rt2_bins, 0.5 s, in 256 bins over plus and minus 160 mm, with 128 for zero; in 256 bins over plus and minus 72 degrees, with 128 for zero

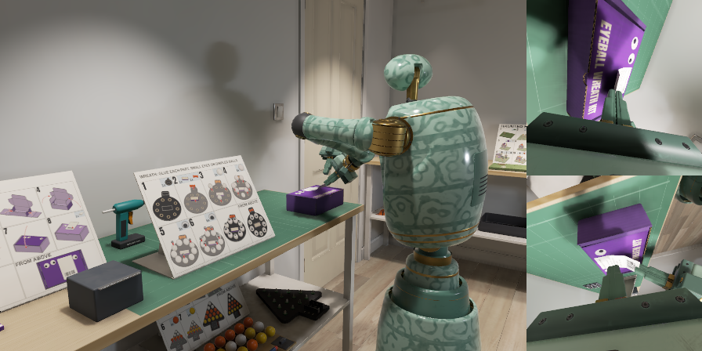R 495 -103 939, -1 64 -77, -100 1 1, 0. L 438 -18 912, 76 0 -65, 65 0 76, 0. Base. Camera -386 1436 1249, 62 -77 -18, -78 -62 -1

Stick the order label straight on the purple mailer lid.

0 132 144 122 128 128 129 254 126 128 117 128 128 128 255 128 128 128
